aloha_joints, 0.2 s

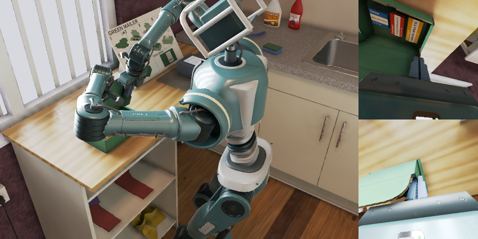R joints 125 13 -117 108 -84 69 106, 449 -29 1052, 37 -8 -93, -28 -96 -2, 2. L joints 111 45 -105 112 -95 71 60, 493 155 1051, 37 -8 -93, 15 99 -3, 2. Torso joints 416. Base. Camera -248 1047 1832, 33 -74 -59, -92 -40 -1
[1.933, 0.780, -1.835, 1.952, -1.654, 1.246, 1.048, 0.02, 2.182, 0.228, -2.039, 1.876, -1.462, 1.197, 1.843, 0.02, 0.416, 0.000, 0.000, 0.000]

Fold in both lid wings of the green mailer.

[1.894, 0.902, -1.889, 2.190, -2.008, 1.138, 1.250, 0.04, 2.235, 0.118, -2.114, 2.041, -1.709, 1.183, 2.159, 0.04, 0.416, 0.000, 0.000, 0.000]
